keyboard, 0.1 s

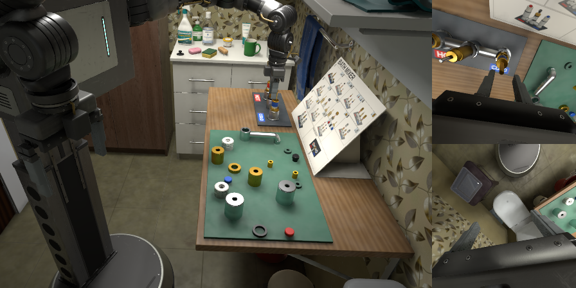R -228 351 416, 0 100 0, 44 0 90, 110. L 246 553 1144, 0 100 -1, 1 -1 -100, 39. Base. Camera 1561, 2 58 82, 100 -4 0

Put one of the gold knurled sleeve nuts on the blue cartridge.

L> a16 r1 s11 q3
